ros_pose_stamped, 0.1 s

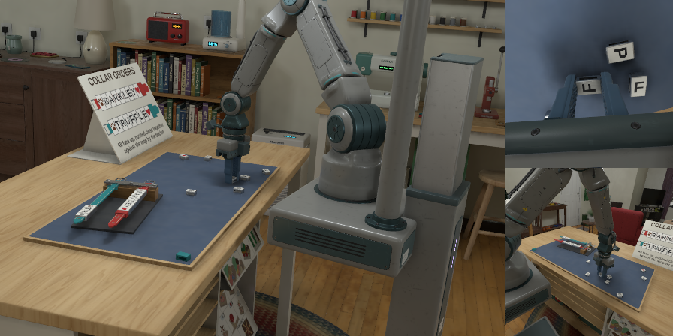R 447 -155 29, 0 0 -100, -7 -100 0, 27. Camera -403 1466 601, 42 -86 -28, -89 -45 6
pose: {position: {x: 0.4470, y: -0.1546, z: 0.0290}, orientation: {x: 0.999, y: -0.037, z: -0.002, w: 0.002}}
gripper: {position: 0.0270}

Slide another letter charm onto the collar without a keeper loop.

pose: {position: {x: 0.4493, y: -0.1259, z: 0.0685}, orientation: {x: 1.000, y: -0.002, z: -0.001, w: 0.002}}
gripper: {position: 0.0171}
